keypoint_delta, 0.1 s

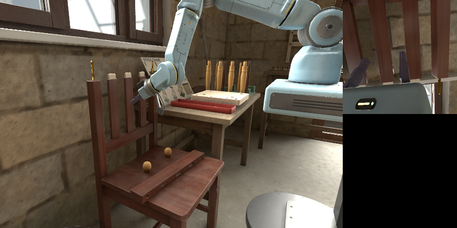R -143 158 794, -74 58 34, -36 8 -93, 72. Camera 892, 0 25 97, 100 -1 0

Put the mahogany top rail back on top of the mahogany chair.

R517504478495520477533534468
